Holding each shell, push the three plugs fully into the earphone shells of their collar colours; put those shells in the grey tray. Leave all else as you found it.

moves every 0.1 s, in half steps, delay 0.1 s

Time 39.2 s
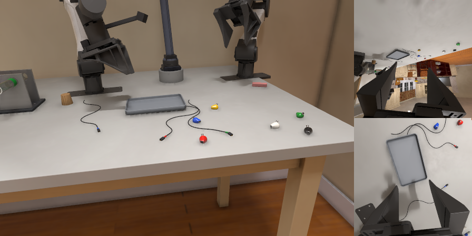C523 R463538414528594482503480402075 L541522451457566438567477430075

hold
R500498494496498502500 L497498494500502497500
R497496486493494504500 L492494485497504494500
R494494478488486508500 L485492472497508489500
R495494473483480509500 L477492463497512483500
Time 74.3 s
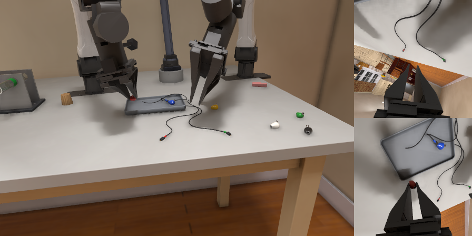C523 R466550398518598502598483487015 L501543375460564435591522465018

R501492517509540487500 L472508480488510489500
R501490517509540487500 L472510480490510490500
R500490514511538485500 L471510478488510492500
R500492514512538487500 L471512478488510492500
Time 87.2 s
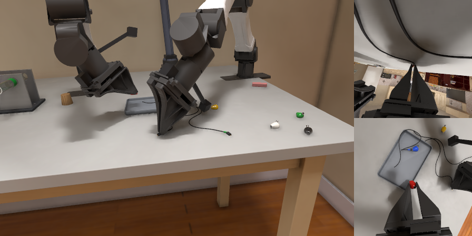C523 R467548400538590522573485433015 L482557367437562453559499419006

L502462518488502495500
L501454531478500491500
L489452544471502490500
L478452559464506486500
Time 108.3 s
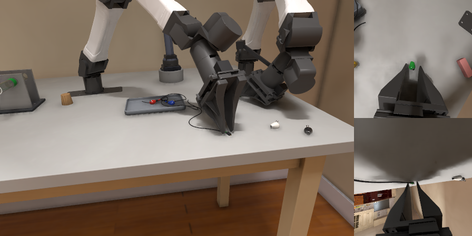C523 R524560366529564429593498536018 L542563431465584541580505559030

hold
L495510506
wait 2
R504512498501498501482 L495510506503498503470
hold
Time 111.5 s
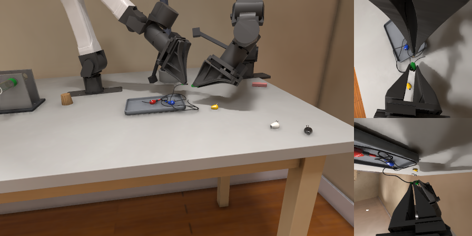C523 R502546421560549437565517575005 L505547418440579486547549573015

L499494501497498500500
R504496498497498500500 L492490503499496499500
R501496499497496503500 L487486505497496497500
L486484503497496497500
R503498500497498503500 L490488502497496497500
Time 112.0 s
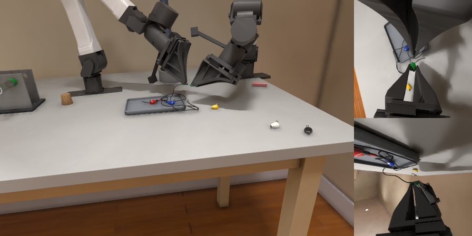C523 R502546421560550437564518575005 L503546418441580485547548574015

hold
L497490500
hold
hold
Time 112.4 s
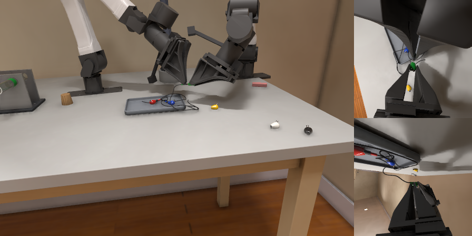C523 R502546421560550437563519575005 L503546419442580484546548575015

R503498500500500500500 L496494502
R504498501501500499500 L493496504500502500500
hold
R504498501501500499500
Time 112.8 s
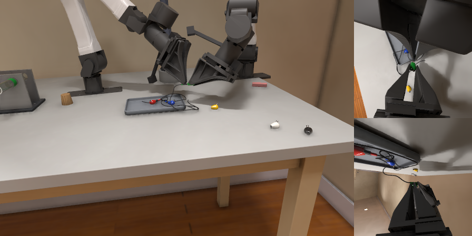C523 R502546421560549437564518575005 L502546419442580485547548575015

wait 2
R514484497498502493500 L491494513503504503500
R524468489497502486500 L485494525509508505500
R538450483495504476500 L480492539513512509500
R550432481492504468500 L476492549517514511500
R559418478492504462500 L474490558519518512500
R563408477490504458500 L471490563522520512500
R564406475489504457500 L473490565
hold
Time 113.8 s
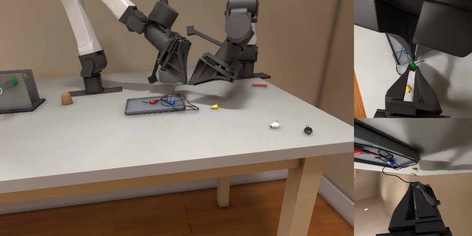C523 R502545420560549436564518574005 L501546420442580486547547575015

hold
R573408492495502449500 L462478552515518519500
R581410507499500442500 L455466540508518524500
R585408511499498442500 L452462537507518525500
R587404513499492445500 L450460536505520527500
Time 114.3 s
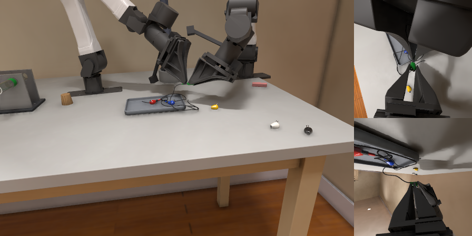C523 R503545421560547436566515573005 L501546419441579485546549574015

R591404517499488445500 L449458532504518528500
R594402519501484443500 L446454529502520530500
R598390518498480441500 L443452535505520530500
R602374511496476436500 L439454545510524531500
R606352492498482432500 L441462566517526529500
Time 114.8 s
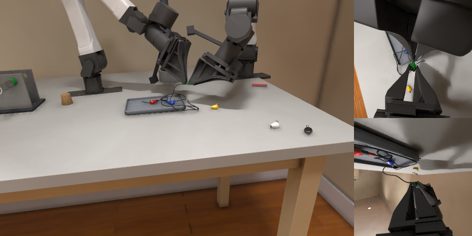C523 R503545421561548437565516575005 L501546419441579485547549574015

R605332475497490427500 L443470584526528527500
R596334480487488423500 L442472588526530527500
R589340484476488417500
R589348490475498422500
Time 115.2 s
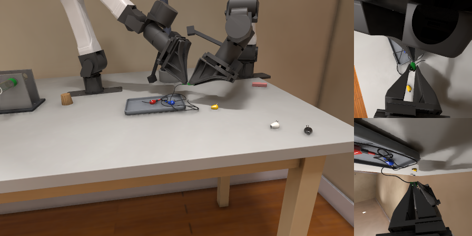C523 R503545420564547439562515577005 L501546419441579485546549574015

R595356492481508430500
R603356487491514437500
R610348479498512438500 L448476591529530524500
R606322465492502427500 L449480611538532524500
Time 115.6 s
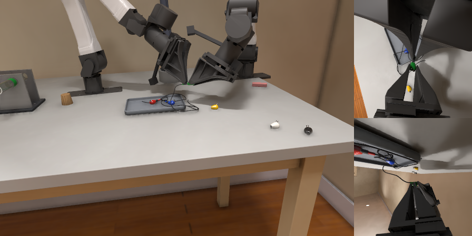C523 R503545420558547434567520572005 L501546419441579485547548574015

R599300453479494412500 L452486630545536523500
R597300454477498407500 L452488630545534523500
R596306458481508409500 L453488626543534521500
R584338466485510423500 L462490599533526517500
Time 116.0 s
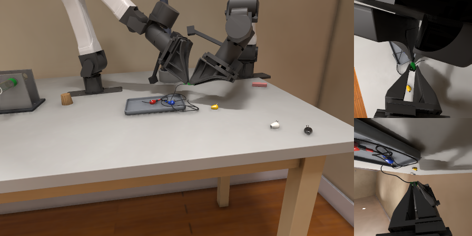C523 R504545419561547437564518575005 L501546420441579486547548574015

R570372472487508438500 L471492572523520513500
R560396477490506449500 L473492567522518512500
R552412480491506456500 L470492568
R550416478
R550416478490506458500
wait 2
R533448485495504473500 L482494540513510507500
R517478491497502489500 L493496513504504501500
R498504496500500503500 L501498496499498499500
R483524501502500513500 L506496481494494497500
R480528501503500514500 L506496481
R480528501
L502494483493496499500
hold
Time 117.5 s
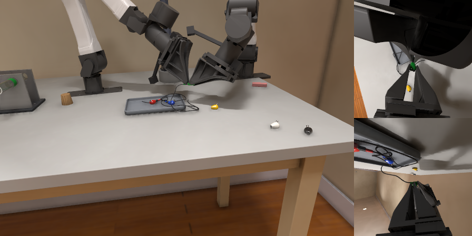C523 R503546420561549438563519576005 L503546419443581484547547575015

R480526501 L501494484
R490514499502500507500 L500496492497498500500
R501502496500500503500 L500498497500500500515
R501500496500500500500
L501498499
R503500497
R500500497 L503494497
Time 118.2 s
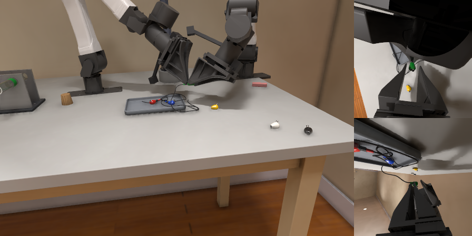C523 R503546420561549437563518575005 L503546419443581485547547575030

R488492495503504500500 L508478494497500500500
R470484491504510498500 L517458491493502499500
R449482488510518498500 L531444485486506495500
R433486484514526497500 L542440482477510489500
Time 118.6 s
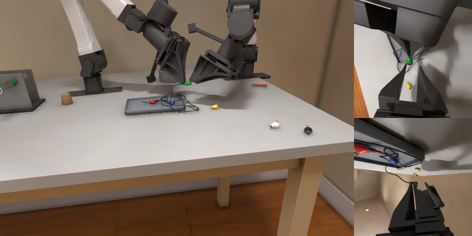C523 R499544418557551436567516572005 L506542418444581484549548573030

R423498483518530498500 L546454483471514484500
R419508482521532498500 L545474484471518481500
R419516479523534496500 L541496489472520480500
R419524479523536496500 L541508492471520478500
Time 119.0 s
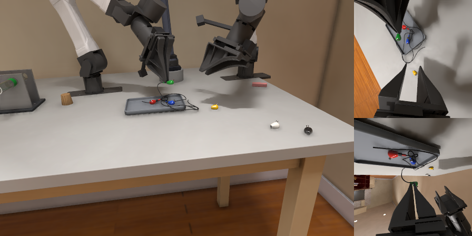C523 R485543414545558432581505558005 L514538416452584477563552558030

R423532480521534498500 L537510493472518480500
R430540481518530498500 L535512495474516481500
R447548483515524498500 L528514496480514484500
R467550491511516497500 L523514499485510486500
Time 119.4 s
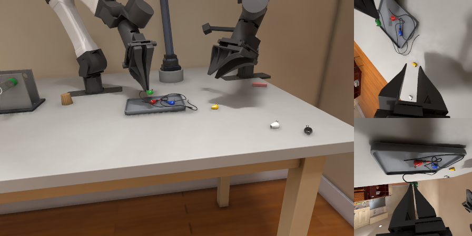C523 R472550409532565431591499541005 L519541415459586469575551542030

R486538495 L518510498488506492500
R494528500 L514504497491504495500
R497518503 L508498497493502496500
L506496497
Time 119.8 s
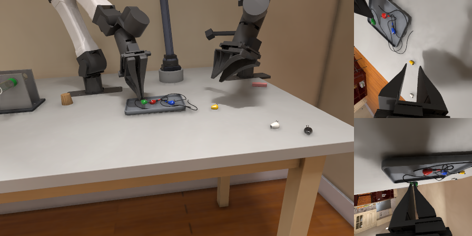C523 R470554408530565431593497538005 L521543415461586468579549538030

hold
hold
R501516501
R501524501503502497500
R500526503
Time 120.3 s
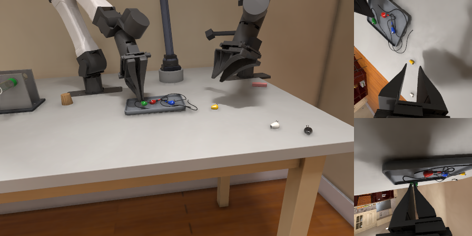C523 R470556408530566431593497537005 L521543415462586468579549538030

R500522503501502499513
hold
R497510500501502499500
hold
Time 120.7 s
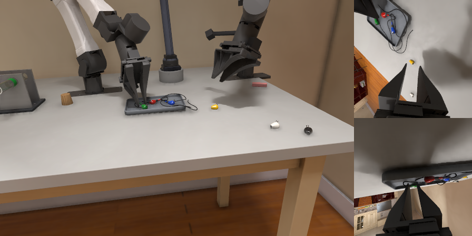C523 R470558408530566431593496537018 L521543415462586468579549538030

hold
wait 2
R500490503
R500472503499502499500
R502450504499502499500
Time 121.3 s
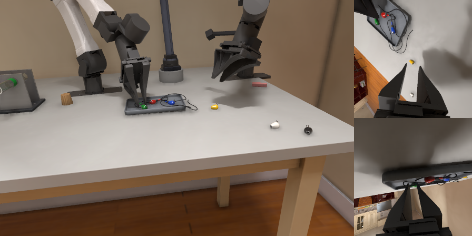C523 R470558409530566431593497537018 L521543415462586468579549538030

R507434504500500500500
R511426502504496504500
R511424500509492508500
R508426497513490512500
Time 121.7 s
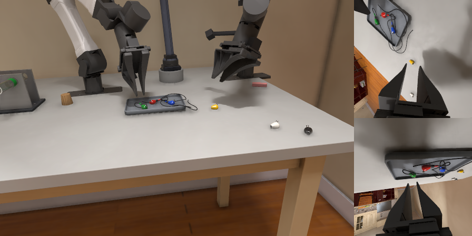C523 R470547410528569433593499538018 L521543415462586468579549538030

R505434494515492514500
R498450493515494514500
R494464495512494511500
R494476497509496508500
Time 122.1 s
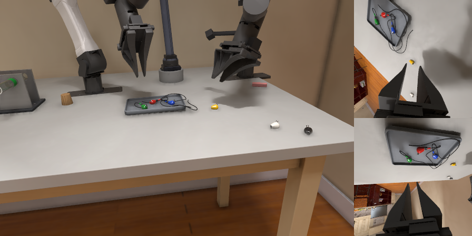C523 R471536409526576440590503543018 L521543415462586468579549538030

R497484497
R499492499503498503500
hold
hold
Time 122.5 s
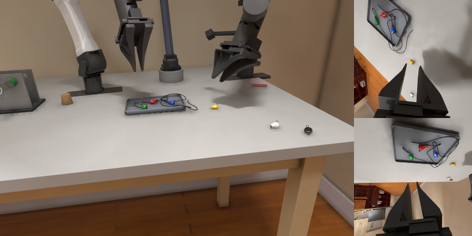C523 R470534408524578443590504543018 L521543415462586468579549538030

hold
hold
hold
hold
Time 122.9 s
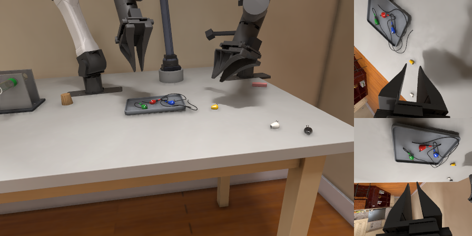C523 R470534408524578442590504543018 L521543415462586468579549538030

hold
hold
hold
hold
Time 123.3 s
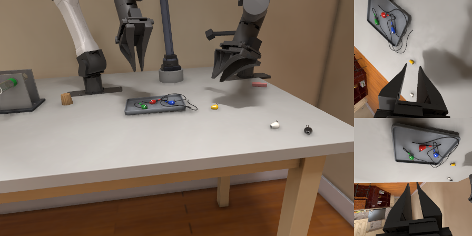C523 R470534408524578442590504543018 L521543415462586468579549538030

done
